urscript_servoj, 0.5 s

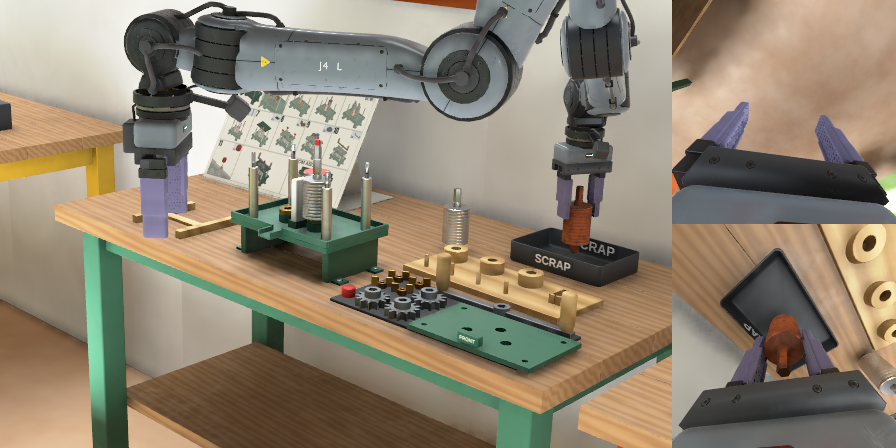R joints -8 -6 100 78 -28 -71 -6, -54 -565 109, 0 0 -100, 92 38 0, 49. L joints 20 -4 -12 76 3 -96 10, 536 140 281, 0 0 -100, 0 100 0, 94. Torso joints 744. Camera 230 1414 673, 8 -95 -29, -100 -9 2
servoj([-0.1363, -0.1078, 1.7459, 1.3633, -0.4843, -1.2469, -0.1054]) # right
rq_move(121) # right
servoj([0.3420, -0.0709, -0.2120, 1.3309, 0.0497, -1.6801, 0.1740]) # left
rq_move(0) # left
set_torso([0.744])

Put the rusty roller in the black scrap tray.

servoj([-0.1598, -0.0826, 1.7037, 1.2706, -0.4436, -1.1753, -0.1138]) # right
rq_move(150) # right
servoj([0.3422, -0.0717, -0.2127, 1.3294, 0.0499, -1.6787, 0.1746]) # left
